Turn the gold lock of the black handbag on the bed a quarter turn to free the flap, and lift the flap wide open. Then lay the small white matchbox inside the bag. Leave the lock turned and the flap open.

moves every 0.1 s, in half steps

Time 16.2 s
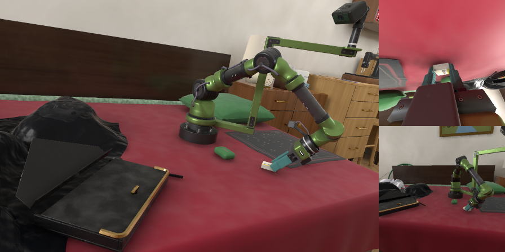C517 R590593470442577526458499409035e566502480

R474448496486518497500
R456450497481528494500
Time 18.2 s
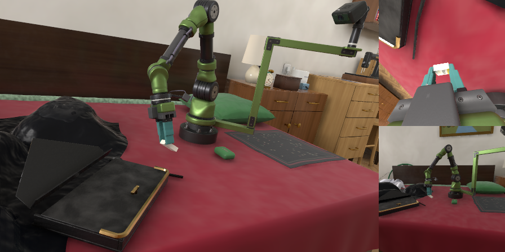C517 R491582458530593481460530586035e508471508

R401502483507558459500
R399502482505558458500
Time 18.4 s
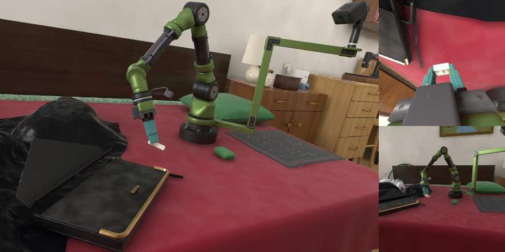C517 R480582456540588476485532593035e499475503

R400502480505558456500
R400502480507558457500
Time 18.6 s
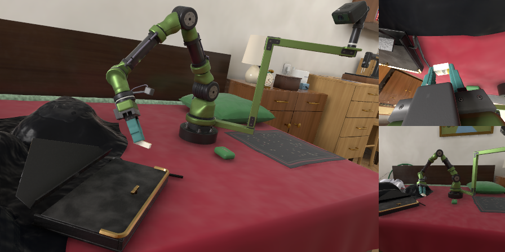C517 R468582454548581468511531595035e489481499

R400502480507558457500e416562492
R404504479507556459500
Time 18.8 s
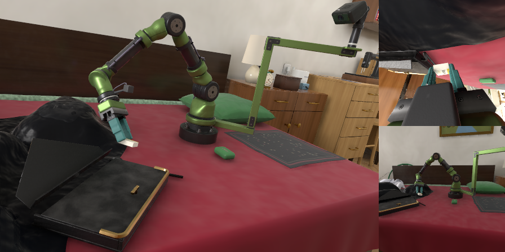C517 R457583452553574459536524590035e480488498

R419510478506544464500
R434516475506532473500
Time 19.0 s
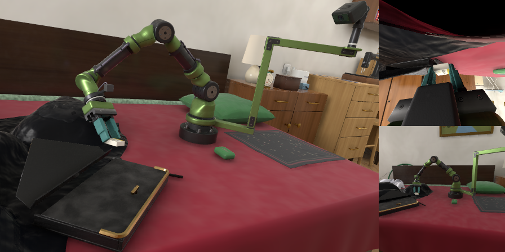C517 R448584450556567451554515583035e472495498

R446524474507522479500
R455528474506514483500
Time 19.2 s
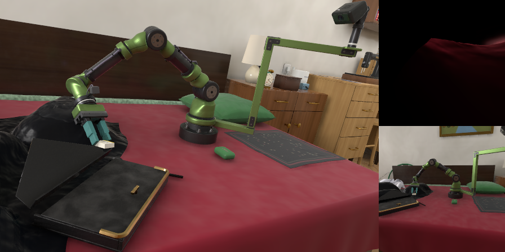C517 R441586447557564448562508578035e467502496

R464526476505510487500
R473522482503508488500
